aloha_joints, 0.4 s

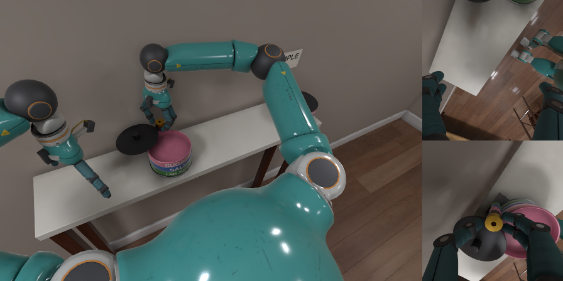R joints 132 47 -83 91 -73 86 35, 517 -17 110, 6 5 -100, -79 -61 -8, 32, tips 0 -25 145, 12 24 146, -12 24 146. L joints 118 88 -58 128 -62 101 -78, 374 227 151, 0 1 -100, -87 -50 0, 126, tips 0 88 137, 12 -87 138, -12 -87 138. Torso joints 372. Base. Camera -36 116 651, 56 -35 -75, -47 -88 6
[2.066, 1.528, -1.020, 2.228, -1.087, 1.767, -1.363, 1.00, 0.000, 0.088, 0.137, 0.012, -0.087, 0.138, -0.012, -0.087, 0.138, 2.312, 0.823, -1.449, 1.592, -1.277, 1.503, 0.609, 0.25, 0.000, -0.025, 0.145, 0.012, 0.024, 0.146, -0.012, 0.024, 0.146, 0.372, 0.000, 0.000, 0.000]

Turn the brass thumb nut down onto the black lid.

[2.066, 1.528, -1.020, 2.228, -1.087, 1.767, -1.363, 1.00, 0.000, 0.088, 0.137, 0.012, -0.087, 0.138, -0.012, -0.087, 0.138, 2.291, 0.826, -1.421, 1.590, -1.281, 1.514, 0.398, 0.26, 0.000, -0.025, 0.145, 0.012, 0.025, 0.146, -0.012, 0.024, 0.146, 0.372, 0.000, 0.000, 0.000]
